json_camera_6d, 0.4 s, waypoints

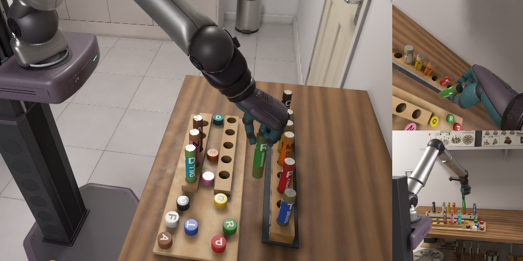R 141 20 722, 0 76 65, 98 12 -14, 11, tips 15 27 124, 15 61 126, 6 45 63, -10 43 56, -22 42 51. Base. Camera 685, -1 -76 -65
{"arm": {"position": [0.141, 0.020, 0.722], "rotation": [0.184, -0.644, 0.743, 0.983, 0.117, -0.142], "gripper": 0.011, "thumb": [0.015, 0.027, 0.124], "index": [0.015, 0.061, 0.126], "middle": [0.006, 0.045, 0.063], "ring": [-0.010, 0.043, 0.056], "little": [-0.022, 0.042, 0.051]}, "base": [0.000, 0.000, 0.000]}

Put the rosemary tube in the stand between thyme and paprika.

{"arm": {"position": [0.196, 0.075, 0.703], "rotation": [0.193, -0.643, 0.741, 0.981, 0.124, -0.148], "gripper": 0.000, "thumb": [0.016, 0.038, 0.121], "index": [0.018, 0.051, 0.123], "middle": [0.006, 0.045, 0.063], "ring": [-0.010, 0.044, 0.055], "little": [-0.021, 0.042, 0.051]}, "base": [0.000, 0.000, 0.000]}
